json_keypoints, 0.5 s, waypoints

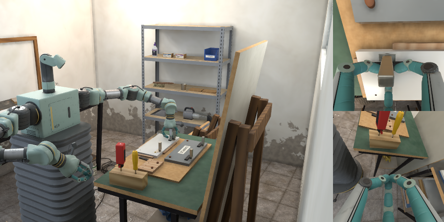R 456 -221 181, 22 71 -67, 92 -38 -9, 0, tips 0 -5 145, 5 7 148, -8 4 148. L 422 655 36, 2 0 -100, 53 -85 1, 28, tips 0 23 128, 20 -13 128, -18 -10 130. Base. Camera 1344 -1159 859, -44 85 -29, 88 47 1
{"right": {"points": [429.5, -305.7, 261.6, 447.2, -217.1, 182.1, 465.7, -224.6, 180.3], "thumb": [0.0, -5.2, 144.9], "index": [4.7, 6.6, 147.9], "middle": [-8.1, 4.4, 148.4]}, "left": {"points": [419.9, 655.0, 156.2, 434.6, 634.3, 36.4, 408.9, 675.4, 36.0], "thumb": [0.0, 22.5, 128.3], "index": [19.5, -12.8, 128.2], "middle": [-18.1, -10.4, 130.1]}, "base": [0.0, 0.0, 0.000]}

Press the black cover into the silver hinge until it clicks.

{"right": {"points": [429.6, -303.4, 262.3, 447.3, -214.7, 182.8, 465.8, -222.3, 181.0], "thumb": [0.0, -4.8, 144.7], "index": [-0.2, 2.3, 145.1], "middle": [-1.1, 2.7, 145.1]}, "left": {"points": [401.6, 635.8, 175.0, 420.1, 605.8, 55.0, 382.9, 665.4, 55.0], "thumb": [0.0, 33.4, 134.9], "index": [29.4, -16.6, 134.6], "middle": [-29.4, -16.5, 135.2]}}
